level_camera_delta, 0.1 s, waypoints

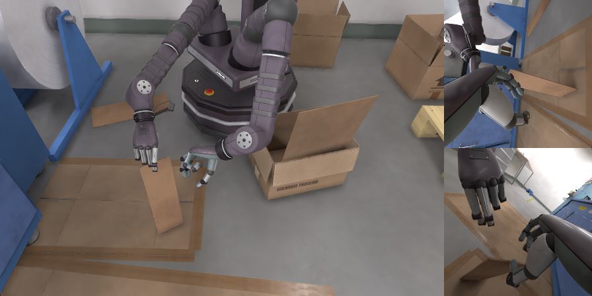R -213 732 644, 5 96 -27, 19 -27 -94, 27, tips 15 12 122, 15 72 122, 6 35 80, -9 32 71, -22 32 63. L -90 745 601, -45 81 -37, 71 8 -70, 38, tips 16 -16 139, 23 -68 140, 6 -69 139, -9 -32 69, -22 -32 62. Camera 1081, 0 71 71, 100 0 0

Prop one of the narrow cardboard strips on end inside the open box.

R500507500500500499503t502498500i500499500m500500500r500500499l500500499 L470470580464537510507t499503500i500496501m500498502r500500502l500500500
